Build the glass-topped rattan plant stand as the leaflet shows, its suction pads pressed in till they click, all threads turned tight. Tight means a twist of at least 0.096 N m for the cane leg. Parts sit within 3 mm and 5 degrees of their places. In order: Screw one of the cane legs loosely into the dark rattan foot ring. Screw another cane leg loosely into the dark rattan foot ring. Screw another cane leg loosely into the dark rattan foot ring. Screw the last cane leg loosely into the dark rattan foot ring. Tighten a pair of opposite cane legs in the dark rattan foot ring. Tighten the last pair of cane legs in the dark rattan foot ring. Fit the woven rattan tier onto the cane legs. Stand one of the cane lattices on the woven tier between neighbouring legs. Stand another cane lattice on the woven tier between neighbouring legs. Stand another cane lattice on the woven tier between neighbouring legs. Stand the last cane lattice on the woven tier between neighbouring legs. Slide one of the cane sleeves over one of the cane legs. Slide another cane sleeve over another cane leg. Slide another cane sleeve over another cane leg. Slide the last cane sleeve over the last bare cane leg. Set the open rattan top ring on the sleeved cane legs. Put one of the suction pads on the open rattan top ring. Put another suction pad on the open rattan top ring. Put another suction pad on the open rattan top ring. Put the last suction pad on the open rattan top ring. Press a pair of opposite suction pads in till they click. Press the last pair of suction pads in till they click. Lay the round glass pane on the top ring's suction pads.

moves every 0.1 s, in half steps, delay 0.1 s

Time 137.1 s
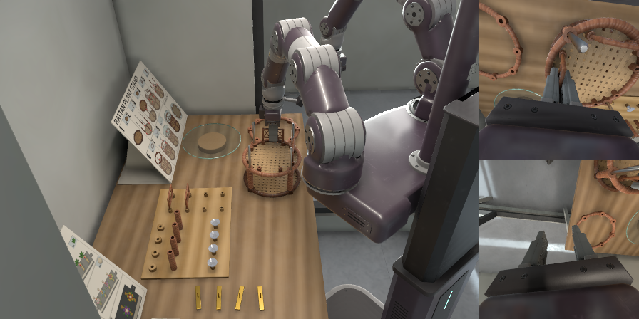C540 R558694566500600500403500474046e581580530 L511722544500600501487501401008e521612499

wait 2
L500498498
L500504498
L500512498
L500514498
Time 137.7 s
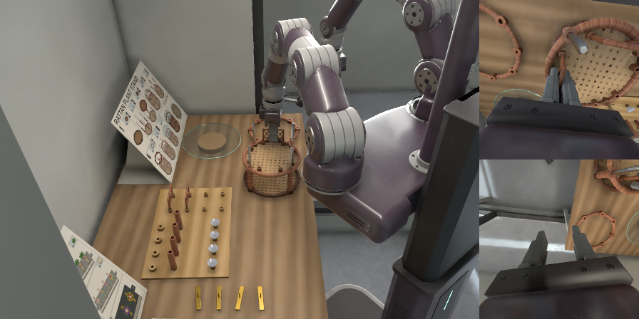C540 R558694566500600500403500474046e581580530 L511723544500600500487500401008e521613499

L500508498
L500500498500498500515
hold
hold
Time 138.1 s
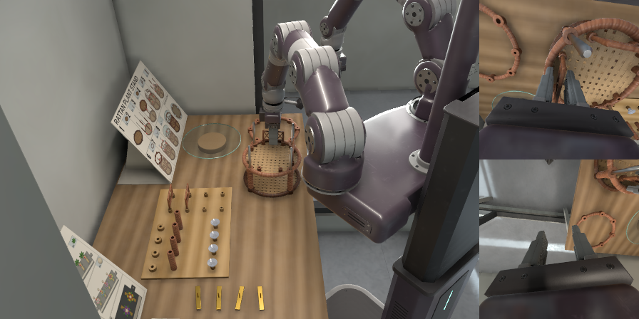C540 R558694566500600500403500474046e581580530 L511724544500600500488500401023e521614499

hold
L500490498
L500474498
L498446498
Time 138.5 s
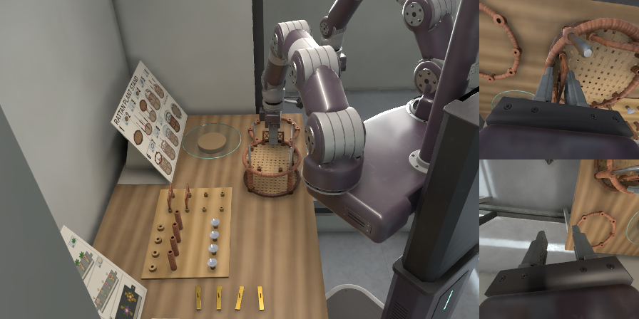C540 R558694566500600500403500474046e581580530 L511722544500600500488500401023e521613499

L499418496500502500500
L489404490500506500500
L477404480500514500500
L453428464500528500500
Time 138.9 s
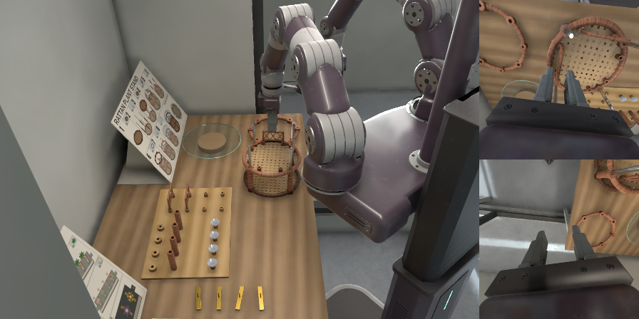C540 R558694566500600499403500474046e581580530 L510707543500600501485501401023e521603495

L427470448498544500500
L405512433498554500500
L396540427498560500500
Re500502500 L392552424498562502500e424522484
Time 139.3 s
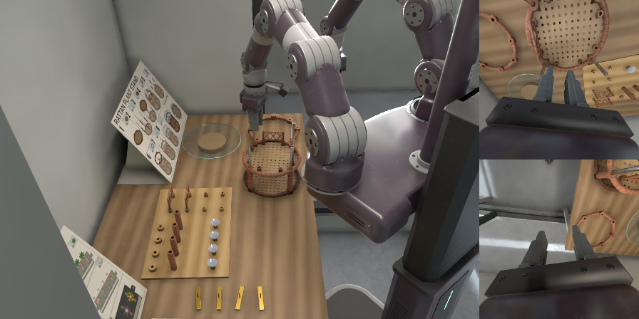C540 R558694566500600500403500474046e581581530 L494703532500600501454501411023e513595488

L393556422500564502500
L393558422500564502500
L391558422500564502500
L392556424500564502500
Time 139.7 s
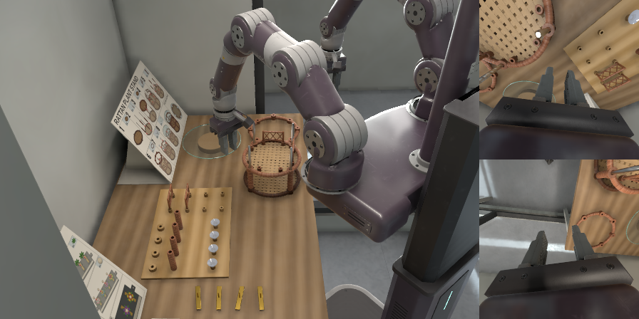C540 R558694566500600500403500474046e581581530 L471715518500600500420500440023e497601484

L390558424500564502500
L396554427500560502500
L403550432500556502500
L423540447500546502500
